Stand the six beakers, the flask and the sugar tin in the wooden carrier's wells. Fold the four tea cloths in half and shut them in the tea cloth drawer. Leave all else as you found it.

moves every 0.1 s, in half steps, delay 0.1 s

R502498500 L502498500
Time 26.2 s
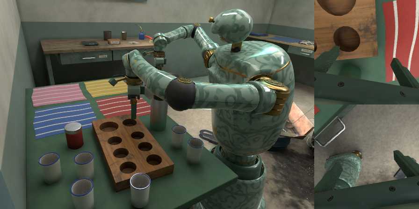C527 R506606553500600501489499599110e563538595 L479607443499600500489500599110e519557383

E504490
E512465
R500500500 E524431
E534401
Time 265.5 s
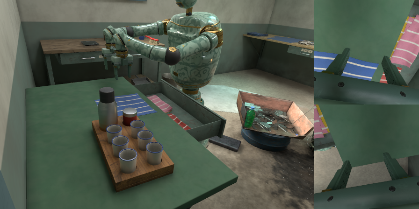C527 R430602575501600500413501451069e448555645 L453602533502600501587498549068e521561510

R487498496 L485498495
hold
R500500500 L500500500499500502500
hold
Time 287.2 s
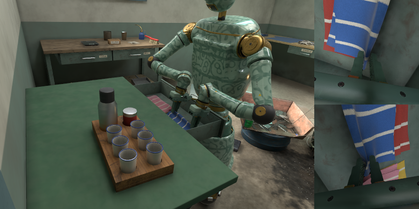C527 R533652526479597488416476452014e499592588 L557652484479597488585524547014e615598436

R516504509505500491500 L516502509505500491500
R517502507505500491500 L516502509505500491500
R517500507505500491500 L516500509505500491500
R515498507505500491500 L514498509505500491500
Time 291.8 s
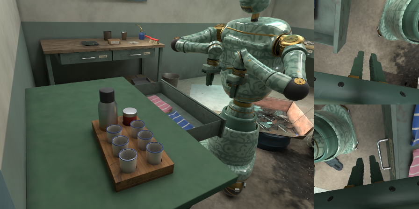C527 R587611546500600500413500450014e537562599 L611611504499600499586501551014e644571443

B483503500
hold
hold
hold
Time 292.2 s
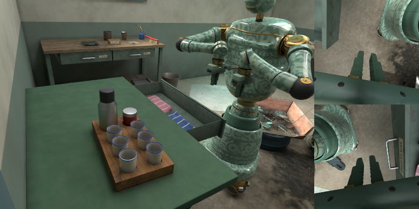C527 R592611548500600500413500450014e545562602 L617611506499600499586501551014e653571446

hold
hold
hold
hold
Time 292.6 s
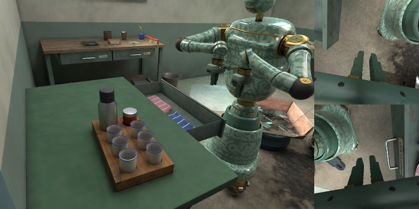C527 R592611548500600500413500450014e545562602 L617611506500600499586501551014e653571446

R496506505499500504503
R491516514496500505506
R483532526494500511500
R473548537490500518509
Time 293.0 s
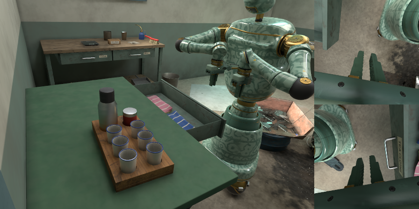C527 R591613549497600498413497450014e545563603 L617611506500600499586501551014e653571446

R466560545488502523500
R463564549485502525507
R464562543485502527500e525558582
R469556536484500528503e531554572
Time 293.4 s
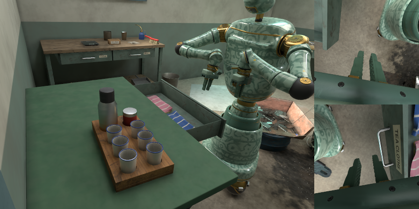C527 R583626559481598489415479452025e546572617 L617611506500600499586501551014e653571446

R477548524485500531500e530548550
R483540513483500530503
R488534504483500532500
R489530502483500532503
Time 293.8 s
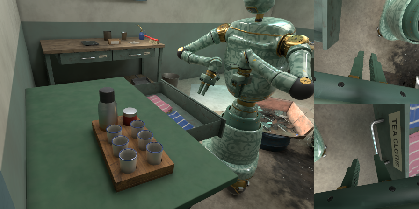C527 R579636563462590478422456456031e552582629 L617611506500600499586501551014e653571446

R489530501483502532500
R489528501483502532503
R490526499481500532500
R488524498481500532503
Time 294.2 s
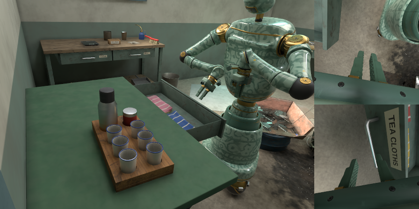C527 R577642563443575468434434463038e558589631 L617611506500600499586501551014e653571446

R485520495483500532500e514520490
R482518492483500530500
R479514487485500527500
R477512486489500521500
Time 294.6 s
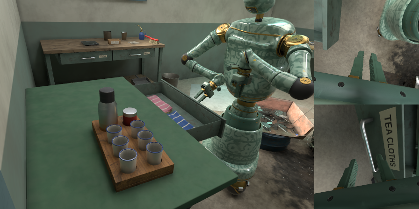C527 R574646562430559460449419471041e561594630 L617611506500600499586501551014e652571446

R475514485493500515500
R475514485495500509500
R473514485
R475514487
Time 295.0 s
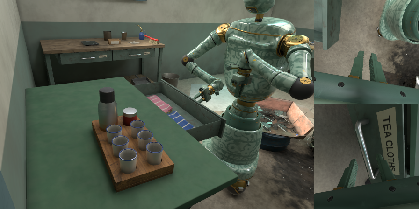C527 R568649558423547457459412477041e562595627 L617611506500600499586501551014e652571446

R477514488e487488483
R479512489
R480510489
R484510490
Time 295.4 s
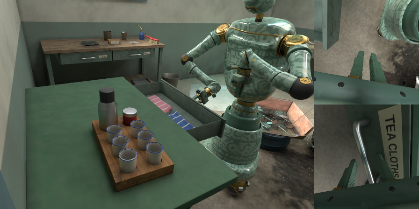C527 R563652556423547456459412477041e560593624 L617611506500600499586501551014e652571446

R489506494
R495504496
hold
R500500500
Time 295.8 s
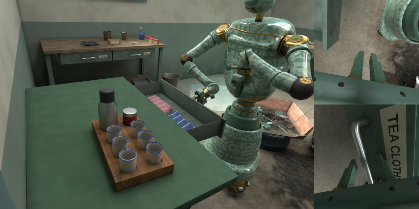C527 R561654554423547457459412477041e559593623 L617611506500600499586501551014e652571446

hold
hold
R500498500500500500460
hold
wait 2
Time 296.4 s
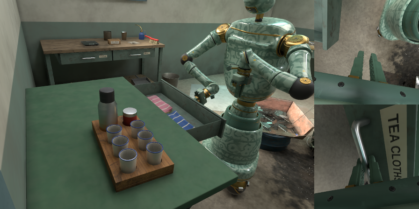C527 R561654555423547457459412477012e559592623 L617611506500600499586501551014e653571446

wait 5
R500496500
hold
hold
R498496499
R493496496
R484496490
R473496485
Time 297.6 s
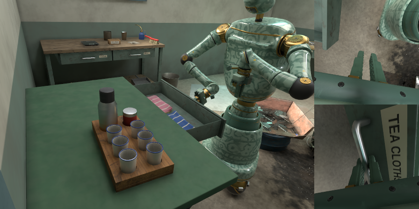C527 R560654554423547457459412476012e559592623 L617611506500600499586501551014e652571446

R465496480
R455496476
R448496472
R441496468
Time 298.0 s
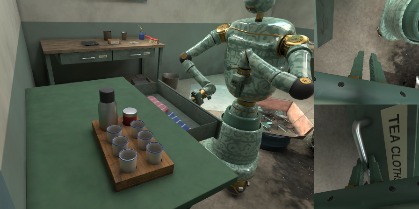C527 R553654550423548457459412476012e556590621 L617611506500600499586501551014e652571446

R438496466
R436496464
R436496464
R436496464
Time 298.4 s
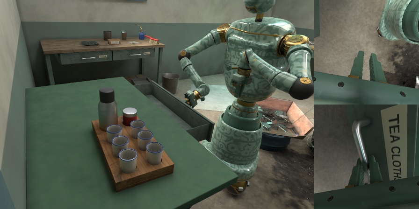C527 R541654543424548456459412475012e553585617 L617611506500600499586501551014e652571446

R436496464
R436496464
R438498464498502499500
R438498464
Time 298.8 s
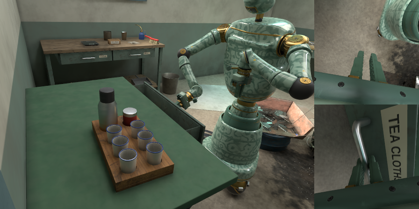C527 R527654536424548456459412475012e551581612 L617611506500600499586501551014e652571446

R440498465
R440498465496500499500
R442498466
R444498466
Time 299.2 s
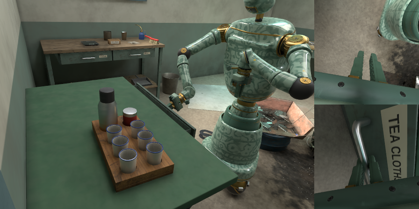C527 R514654528424547456459412475012e551579606 L617611506500600499586501551014e652571446

R449498470
R456498475
R463498477
R468498481
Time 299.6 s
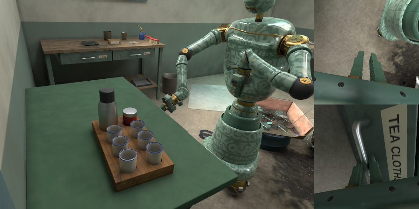C527 R504654522424547456459412475012e552578599 L617611506500600499586501551014e652571446

R474498483
R479498487498502499500
R483498488
R486498491
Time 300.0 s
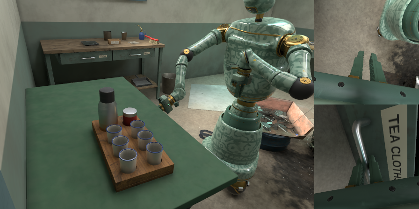C527 R499654520424548456459412475012e553578595 L617611506500600499586501551014e652571446

R490498492
hold
hold
hold
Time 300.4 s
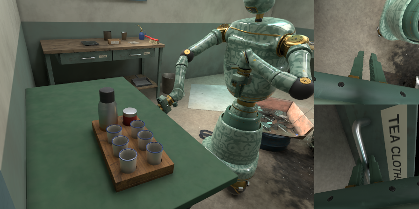C527 R497654518424548456459412475012e554578593 L617611506500600499586501551014e652571446

R499498497
R497498497
R496498494
R494498494
R494498494
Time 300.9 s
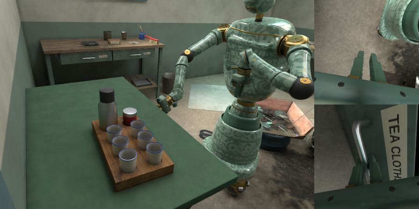C527 R496654518424548456459412475012e554579593 L617611506500600499586501551014e652571446

R494500494
R496500494
R495500496
R495500496
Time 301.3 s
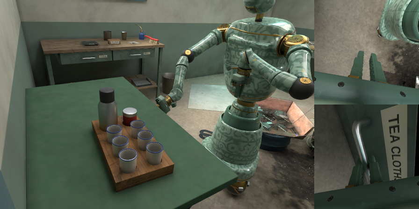C527 R495653517424548456459412475012e555579591 L617611506500600499586501551014e652571446

R494500494
R494500494
R494500494
R494500494
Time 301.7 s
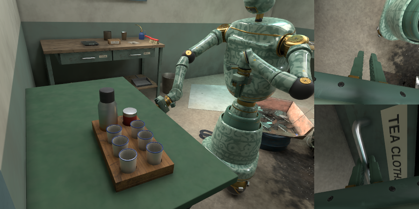C527 R493653516424548456459412475012e556579590 L617611506500600499586501551014e652571446

R492500493
R490500492
R499500497500500500500
hold
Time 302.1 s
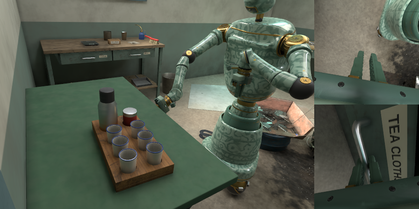C527 R493653516424548456459412475012e556579590 L617611507499600499586501551014e652571446

hold
hold
hold
hold
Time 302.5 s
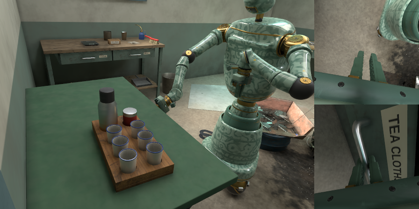C527 R493653516424548456459412475012e556579590 L617611506500600499586501551014e652571446

R500500500
hold
hold
hold
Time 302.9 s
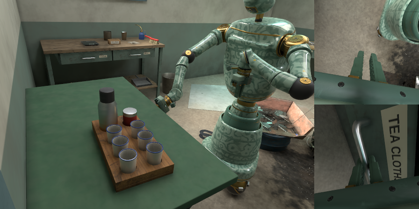C527 R493653516424548456459412475012e556579591 L617611506500600499586501551014e653571446

R500498500
hold
hold
hold
R500498500500500500528
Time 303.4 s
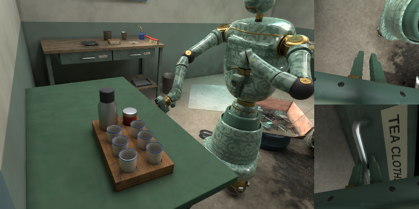C527 R493653516424548456459412475012e556579590 L617611506500600499586501551014e652571446

hold
hold
R503502503
hold
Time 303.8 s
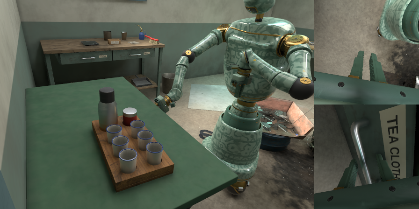C527 R493653516424548456460412475040e556579590 L617611506500600499586501551014e653571446

hold
hold
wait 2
R502500501498502499500
hold
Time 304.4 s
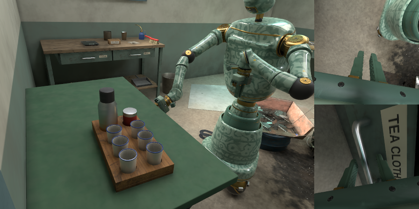C527 R493653517424548456459412475040e556579591 L617611506500600499586501551014e653571446

R502500501
hold
hold
R502496501
R506494502
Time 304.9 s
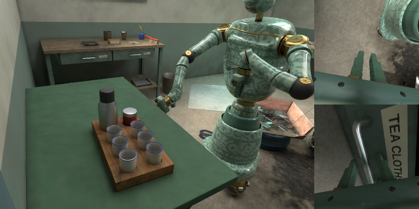C527 R494654517424548456459412476040e556579591 L617611506500600499586501551014e652571446

R513490506
R520486511
R527482515
R528480516
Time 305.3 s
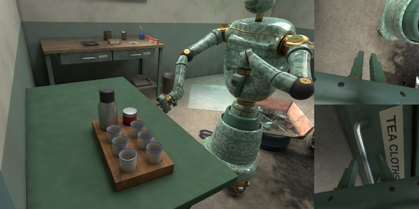C527 R496652518424548456459412476040e554578594 L617611506500600499586501551014e653571446

R532480519
R534480524500500500507
R542478537501500496500e480482546
R549476548502500494519e479478556
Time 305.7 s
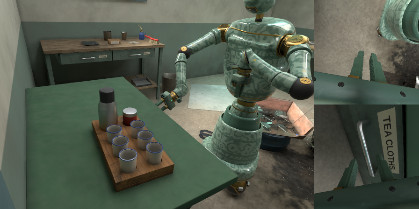C527 R504648523424548456458412476047e550576601 L617611506500600499586501551014e653571446

R556476559502500494500e481480563
R560478565503502492513e486484567
R564478568505502491500e490486566
R564476568505500491512e495486566
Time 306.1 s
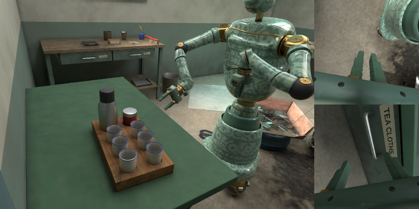C527 R516643535426553458453415475072e546571614 L617611506500600499586501551014e653571446

R564476568504500493500e498488563
R562478567503502492513e503490560
R557480562504502493500e505492554
R551482555504502493512e505494548
